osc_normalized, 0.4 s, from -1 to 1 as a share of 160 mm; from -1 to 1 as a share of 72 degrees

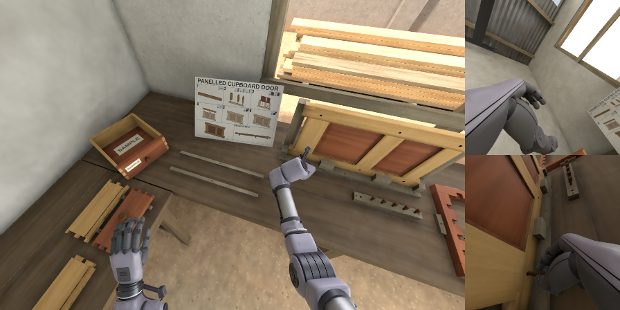R 699 -347 51, 85 -6 -52, -35 -79 -50, 7, tips 15 36 124, 21 58 125, 5 58 126, -12 43 56, -28 40 51. L 398 259 172, 98 0 -17, -17 0 -98, 62, tips 15 -8 124, 24 -85 125, 5 -86 125, -14 -86 122, -36 -86 109. Base. Head -3 54. Camera 233 -4 752, 59 -3 -81, -5 -100 0

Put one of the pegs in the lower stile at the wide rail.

[0.036, -0.011, -0.001, 0.000, 0.000, 0.000, 1.00, 0.000, 0.000, 0.000, 0.000, 0.000, 0.000, 0.000, -0.002, -0.011, 0.000, 0.000, 0.000, 0.000, 0.000, 0.000, 0.000, 0.000, 0.000, 0.000, 0.000, 0.000, -0.29, 0.000, 0.000, 0.000, 0.000, 0.000, 0.000, 0.000, 0.000, 0.000, 0.000, 0.000, 0.000, 0.000, 0.000, 0.000, 0.000, 0.000, 0.000, 0.000, 0.000]
